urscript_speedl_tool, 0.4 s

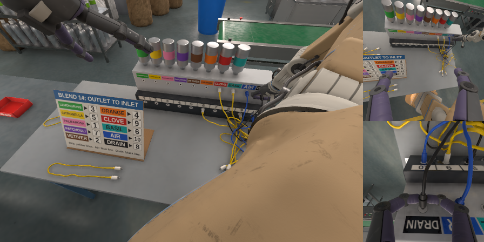R 403 533 555, 9 90 44, -98 0 20, 8, tips 0 -13 128, 0 11 129. L -135 150 288, 33 82 48, 94 -25 -22, 126, tips 0 75 146, 0 -74 147. Base. Head -45 52. Camera 704, 0 79 61, 100 0 0

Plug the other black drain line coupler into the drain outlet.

speedl(in_tool([-0.020, 0.001, 0.010, 0.00, 0.00, 0.00]), a=5) # right
rq_move(255) # right
set_thumb([0.000, 0.000, 0.000]) # right
set_index([0.000, 0.000, 0.000]) # right
speedl(in_tool([0.000, 0.000, 0.000, 0.00, 0.00, 0.00]), a=5) # left
rq_move(0) # left
set_thumb([0.000, 0.000, 0.000]) # left
set_index([0.000, 0.000, 0.000]) # left
set_base([0.000, 0.000, 0.000])
set_head([0.00, 0.00])
